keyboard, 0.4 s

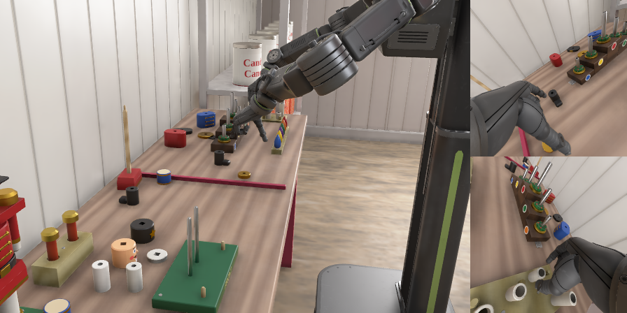R 95 446 1825, 0 100 0, -88 0 -48, 22, tips 13 15 104, 13 64 105, 5 36 62, -9 34 56, -18 33 50. L 43 403 1272, 11 96 25, 93 -2 -36, 61, tips 13 10 103, 12 -89 104, 5 -36 62, -8 -34 56, -18 -33 50. Base. Camera 507, 0 34 94, 100 -1 0

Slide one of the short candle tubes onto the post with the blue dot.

R> a1 f16 x8 thumb 0 5 0 index 0 -5 0
